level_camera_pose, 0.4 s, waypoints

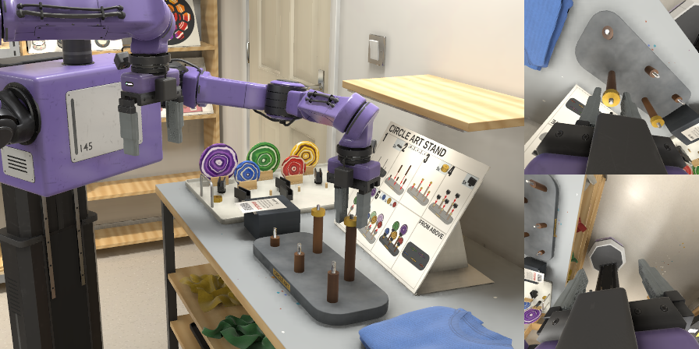R -188 306 1158, 0 100 0, -60 0 -80, 94. L 180 502 1294, 0 100 0, -77 0 64, 38. Base. Camera 665, 0 30 95, 100 0 0
R453577539500600500440500420094 L545626574500600500423500564038 B500500500

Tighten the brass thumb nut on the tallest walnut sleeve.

R453577540 L545625574500600500404500471038
